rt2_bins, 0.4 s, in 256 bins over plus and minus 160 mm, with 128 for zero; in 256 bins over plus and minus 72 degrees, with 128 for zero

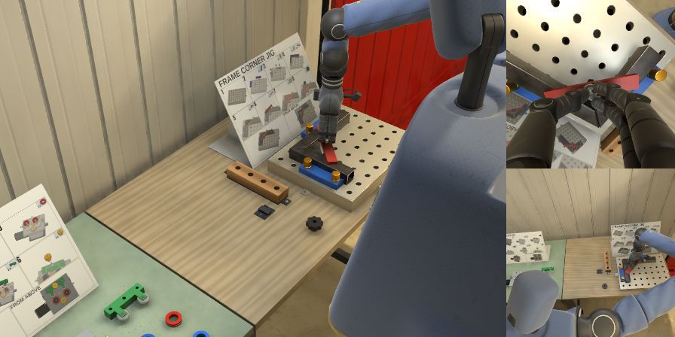R 612 -509 127, 0 0 -100, -51 86 0, 4, tips 0 -13 176, 15 13 178, -15 12 178. Base. Camera -215 821 1238, 50 -60 -63, -76 -64 0

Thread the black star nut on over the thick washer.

0 128 128 137 128 128 129 148 128 110 128 128 144 128 128 145 128 128 128 128
